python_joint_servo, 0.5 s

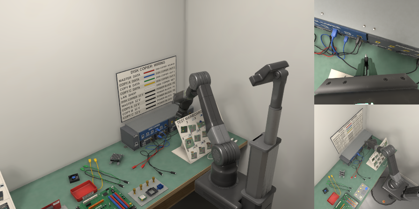R joints 18 49 72 19 45 -52, 650 -208 127, 32 13 -94, 38 -93 0, 10. Torso joints 536. Base. Camera -664 1061 1189, 69 -57 -44, -65 -76 -4
arm.servo_j([0.321, 0.862, 1.251, 0.326, 0.783, -0.912])
arm.gripper.move(0.010)
torso.move(0.536)
base.move(0.000, 0.000, 0.000)

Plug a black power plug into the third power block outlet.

arm.servo_j([0.434, 0.985, 1.057, 0.212, 0.792, -0.580])
arm.gripper.move(0.000)
